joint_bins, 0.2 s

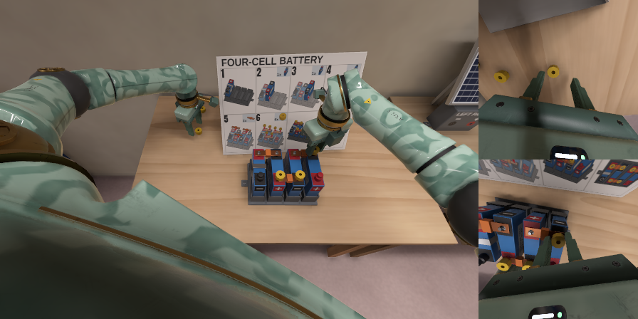R joints 71 -2 -80 57 -148 103 152, 508 26 146, 1 0 -100, 81 -59 1, 27. L joints 50 56 -69 73 94 -81 -41, 453 439 52, 0 1 -100, -99 -17 0, 52. Torso joints 425. Base. Camera 98 36 647, 45 27 -85, 52 -86 0

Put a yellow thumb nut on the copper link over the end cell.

130 128 124 128 134 125 105 91 128 128 128 128 128 128 128 120 128 128 128 128
